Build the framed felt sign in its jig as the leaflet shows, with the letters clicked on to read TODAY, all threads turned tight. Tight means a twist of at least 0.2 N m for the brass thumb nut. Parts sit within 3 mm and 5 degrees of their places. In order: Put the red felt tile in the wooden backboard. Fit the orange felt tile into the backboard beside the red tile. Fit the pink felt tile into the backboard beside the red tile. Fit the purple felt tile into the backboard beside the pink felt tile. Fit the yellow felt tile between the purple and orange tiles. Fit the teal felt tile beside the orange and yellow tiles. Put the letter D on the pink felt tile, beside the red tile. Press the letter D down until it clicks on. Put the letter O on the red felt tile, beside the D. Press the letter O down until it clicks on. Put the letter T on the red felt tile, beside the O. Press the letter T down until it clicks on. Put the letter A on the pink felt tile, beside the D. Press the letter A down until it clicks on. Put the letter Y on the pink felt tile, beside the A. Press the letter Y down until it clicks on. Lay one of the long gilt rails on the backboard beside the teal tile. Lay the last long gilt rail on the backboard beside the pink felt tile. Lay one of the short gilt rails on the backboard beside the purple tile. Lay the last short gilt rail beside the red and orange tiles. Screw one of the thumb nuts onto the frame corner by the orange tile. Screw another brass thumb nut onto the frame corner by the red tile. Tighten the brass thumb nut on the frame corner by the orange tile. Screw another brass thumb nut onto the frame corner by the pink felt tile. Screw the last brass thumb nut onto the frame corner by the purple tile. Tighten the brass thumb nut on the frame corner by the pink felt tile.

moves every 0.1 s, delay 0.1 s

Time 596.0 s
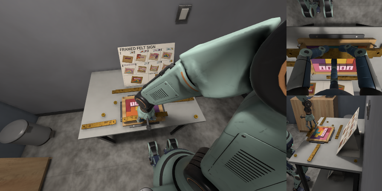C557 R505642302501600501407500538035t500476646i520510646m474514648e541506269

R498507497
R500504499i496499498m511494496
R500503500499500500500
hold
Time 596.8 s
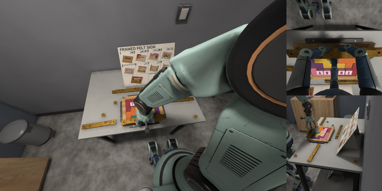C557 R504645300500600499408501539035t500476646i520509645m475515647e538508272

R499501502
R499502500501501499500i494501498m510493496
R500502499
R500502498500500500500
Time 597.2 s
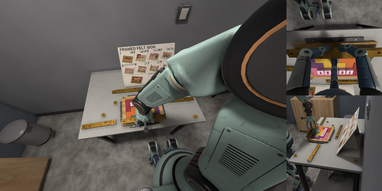C557 R504646300502600500409502541035t500476646i520509645m475515647e537508272

R501501498
R501501498
R500501498
R500501499
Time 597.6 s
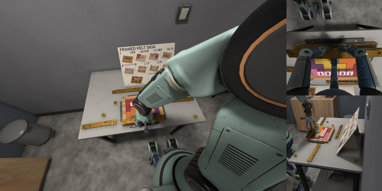C557 R504646300502600500409502541034t500476646i520509645m474514647e537508272

R500501500
Ri495502499
hold
hold
R500505500
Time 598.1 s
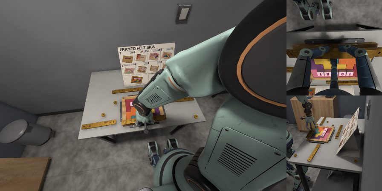C557 R504647300502600500409502541034t500477646i520509645m474515647e537509273

R500509500
R500510500
R500510499
R500507500
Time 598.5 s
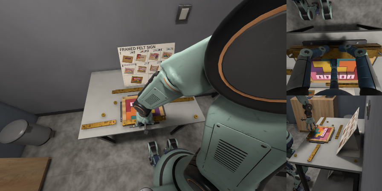C557 R504651299502600500409502541034t500477646i520510645m474515647e534511276

R500504500
R500502500i494503499m510492496
hold
hold
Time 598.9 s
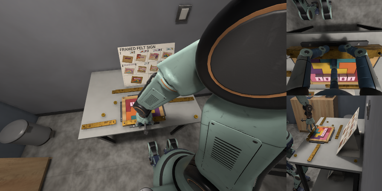C557 R504652300502600500409502541035t500477646i520510645m474515647e533511277

Rt500502499i497501499m505496498
Rt500501500i500500499m501500500
Rt500498500i502501500m498501500
Rt500495500i504503500m497502500
Rt500488500i510507501m492505499
Rt500486500i511508501m491505499
Rt500491500m496503499
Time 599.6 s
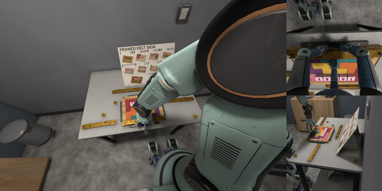C557 R504652300502600500409502541050t500468646i527514646m469518647e533511277

Ri504504501m499500500
Rm501499500
hold
R499494502
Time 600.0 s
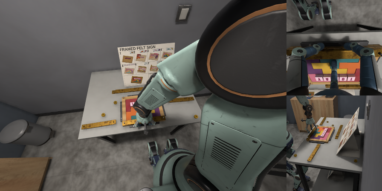C557 R504652300502600500409502541061t500462646i533519647m466519647e533511277

R497485505
R492481517
R484483535
R478489549
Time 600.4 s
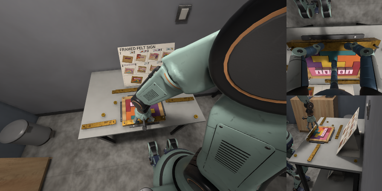C557 R501646305502600500409501541061t500462646i533519647m466519647e535510275

R474495557
R474499557500499501500
R473500559
R473501559
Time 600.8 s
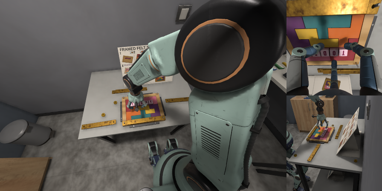C557 R489644333501600499408502540061t500462646i533519647m466519647e528519288

R473501558
R474503556501500501500
R475506552
R481510541
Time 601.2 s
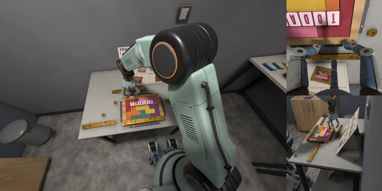C557 R477645357501600499408501540061t500462646i533519647m466519647e520533301

R488515527
R494514513
R498507504
hold
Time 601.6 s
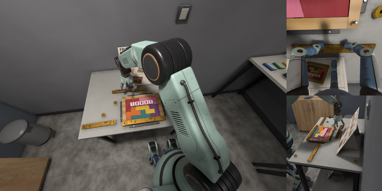C557 R474650365501600499408501540061t500462646i533519647m466519647e517540306

hold
R501504500501499500500
R502510501
R503513501
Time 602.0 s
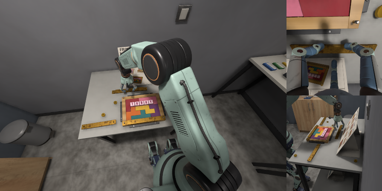C557 R474651365500600500408500539061t500462646i533519647m466519647e516540306

R502514501
R500513500
R500510499
R500506500
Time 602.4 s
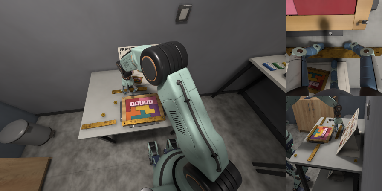C557 R475657365501600500408500539061t500462646i533519647m466519647e516543308

hold
R500500500
hold
Rt500505501i495497500m505497500
Rt500511501i489494500m510494500
Rt500511500i489494500m510494500
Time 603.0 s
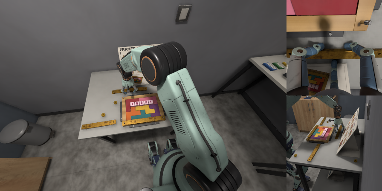C557 R475658365500600500408500539055t500465647i530518647m469518647e515544308

Rt500513500i489494500m511494500
Rt500503499i497498499m503499499
Rt500504498i494497497m507496497
R500499500i495499497m508495496
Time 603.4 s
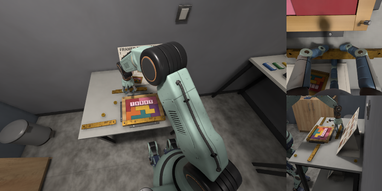C557 R475658365500600500408500539038t500474647i522512647m474515647e515543308

R500491500t500507498i493498498m511493496
R501482499m510494497
R505469496500499501500i493500499
R511461491t500504499
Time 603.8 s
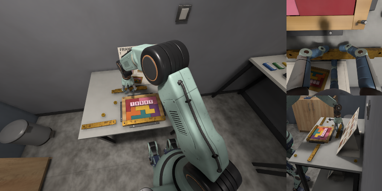C557 R475654365500600500408500539035t500476646i521510646m475515647e516541307

R524466482i494501498m510493496
R536478473
R541491470
R539501471499499499500
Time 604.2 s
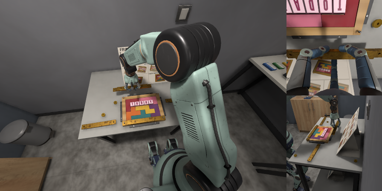C557 R485640357499600501408499538035t500477646i520510646m474515647e525527298

R527509480i494502499
R516513489
R507511495
R502507498i495497498m511494497
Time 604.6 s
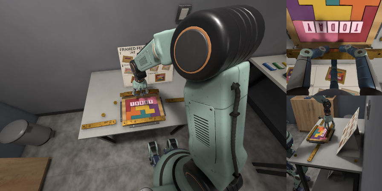C557 R497643348500600500407500537035t500477646i520511646m474515647e531521294

R500504500
R500502500
R500501500t500504498i494500498m510494496
hold
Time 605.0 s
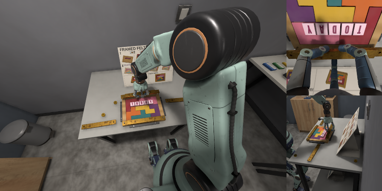C557 R498645348500600500407500537034t500477646i520509646m475515648e531522294

hold
hold
R501501498500503500500
R501502496500505500500i494502498m510492496
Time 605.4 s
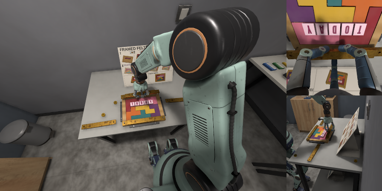C557 R498646348500600500408500538034t500477646i520509646m475515647e530522294

R500503497
R500503500
hold
R500501502
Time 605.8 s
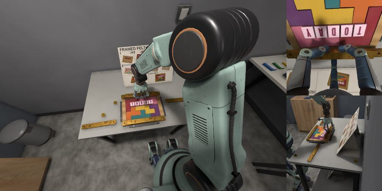C557 R498647347500600500409500541034t500477646i519510645m474514647e530522295

R500501503
R499501503
R499502501
Rt500503499i494503499m510492496
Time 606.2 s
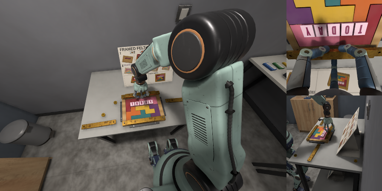C557 R498647348500600500409500541034t500477645i520509645m474515647e530523295

hold
hold
R500505501
R500509501
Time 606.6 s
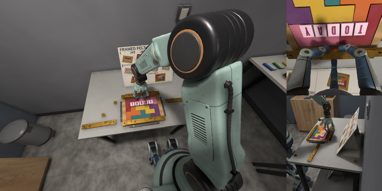C557 R498648348500600500409500541034t500477646i520509645m474514647e530523295

R500511501
R500510500
R500507500
R500504500
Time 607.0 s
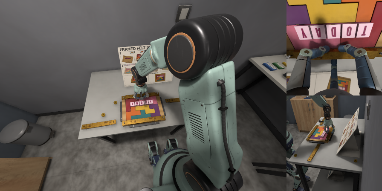C557 R498653348500600500409500541034t500477646i520509645m474514647e529526298

hold
hold
R500501500i496501499m507494497
Rt500501500i498501500m503498499
Rt500499500i501501500m499501500
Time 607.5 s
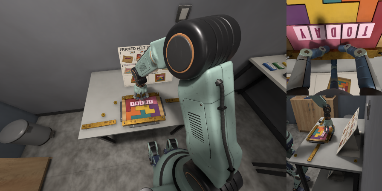C557 R498653348500600500409500541034t500477646i520509646m474514647e529526298

Rt500497500i503502500m497501500
Rt500495500i505503500m496502500
R500500501t500485500i513510500m490506499
Rt500486501i511509501m494504500
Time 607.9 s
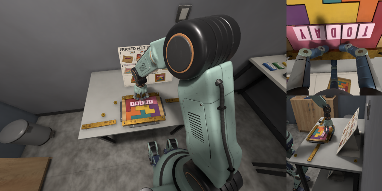C557 R498653348500600500409500541040t500474646i523510646m471516647e529526298

Rt500491501m497502500
Rt500498501m501500500
Ri501501500
R501498500
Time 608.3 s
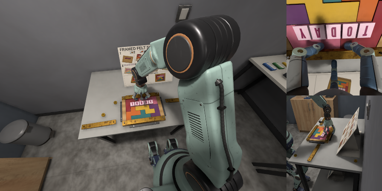C557 R498653348500600500409500541062t500461647i533519647m466520647e529526298

R503491500
R507483499
R522480498
R539483497
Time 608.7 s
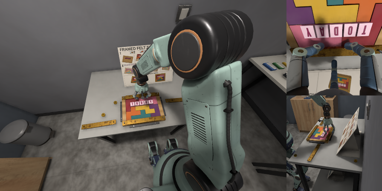C557 R501648348500600500409500541061t500462647i534519646m466520647e530524296

R550490496
R555495496
R557498496
R558500496
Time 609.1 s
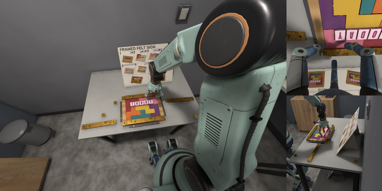C557 R523644346499600500409499541061t500462647i534519646m466520647e540517291

R558500495
R557500496
R558501496
R558502495
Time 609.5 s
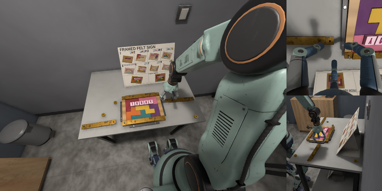C557 R551644343499600500409499541061t500462647i534519646m466520647e552514288

R554505495
R547508497
R533513498
R516515499
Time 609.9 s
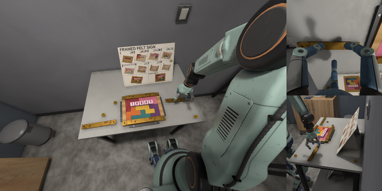C557 R571648342499600499409499541061t500462647i534519646m466520647e559516290

R506510500
R502503501501500499500
R500500500
hold
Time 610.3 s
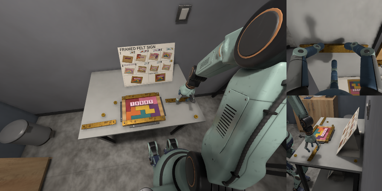C557 R573650342499600500409499541061t500462647i534519646m466520647e560517292

hold
R500504501
R501509501
R501513500
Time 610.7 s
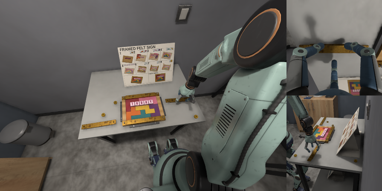C557 R573651342500600500409500541061t500462647i534519646m466520647e560517292

R501514500
R500513500
R500510500
R500506500
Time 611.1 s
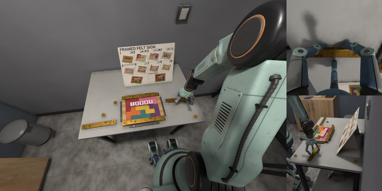C557 R573657342500600500409500541061t500462647i534519646m466520647e561521297

hold
hold
hold
Rt500513499i490494500m511493499
hold
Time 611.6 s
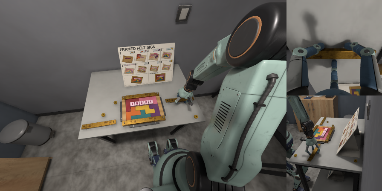C557 R573658342500600500409500541056t500465647i532518647m468518647e561521298

Rt500513500i490494500m511494500
Rt500505500i491495500m503498500
Rt500501499i498499499m504498498
Rt500503498i496499498m508495496
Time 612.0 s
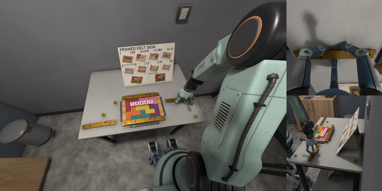C557 R573658342500600500409500541038t500474647i523512647m474515648e561521297

R500496500i497501498m509494496
R500487500500501500500t500506498i494500498m510493497
R497478499500506500500m509494497
R492471497500514500500m508494497
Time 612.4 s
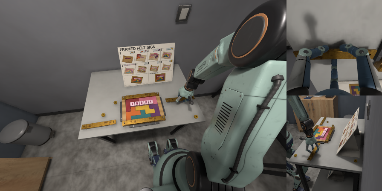C557 R572653342500600500411500545037t500475646i522512646m475515647e560518294

R481469495500524500500m508493497
R468473491499534500500
R460482489499539501500
R455489488500543501500
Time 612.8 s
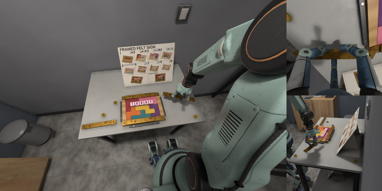C557 R562642339500600500435500576036t500475646i522512646m475514647e556513285

R453496487500544501500i495501499
R453501487499543501500
R456504487499542501500
R461507489500540501500
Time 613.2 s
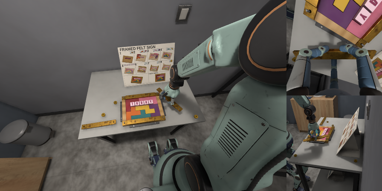C557 R543641333501600500494500600036t500476646i522512646m474514647e550510280

R470509491500532501500
R481512495500521501500
R491512498500511501500i496502499m510493496
R497509499
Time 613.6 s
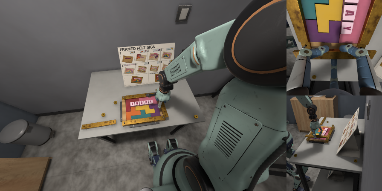C557 R531645330501600500535500594036t500476646i522512646m474514647e545511281

R499505500
R500503500500500501500
hold
hold
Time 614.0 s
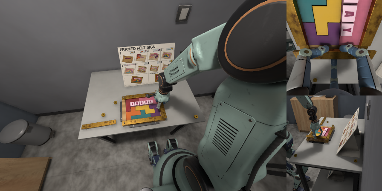C557 R531647330500600500537500593037t500476646i522512646m474514647e545512283

hold
R498502499499501500500
R496504499499502499500
R497504500
R499503500
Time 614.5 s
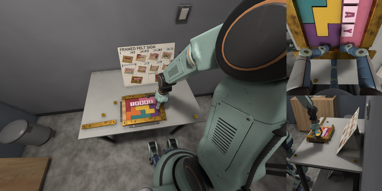C557 R530648330501600499539501592037t500476646i522512646m474514647e544513284

R501503500
R502502500
R502502500i495497498m510495497
R502502501
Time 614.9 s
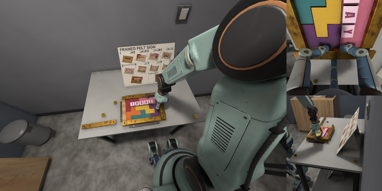C557 R530649330501600499539501592036t500476646i522512646m474514647e544513285

hold
R501501500i495500499
hold
hold
hold
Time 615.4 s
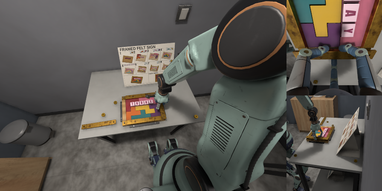C557 R531650330501600499539501592035t500476646i521510645m475514647e544513286

R500504500
R500507500
R501507500i495502499m509493497
R501506501
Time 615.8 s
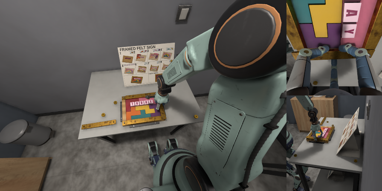C557 R531652330501600499539501592035t500476646i521510645m475514647e544514287

R500505501
R500503500
hold
hold
Rt500502500i498502500m505497499
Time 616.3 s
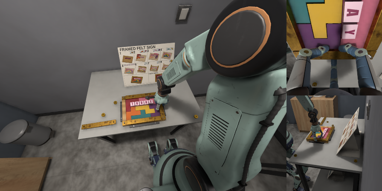C557 R531653330501600499539500592035t500476646i520510645m474514647e543515288

Rt500499500i500499500m501500500
Rt500498500i502501500m498501500
Rt500496500i504503500m496502500
Rt500489500i510508500m492505499
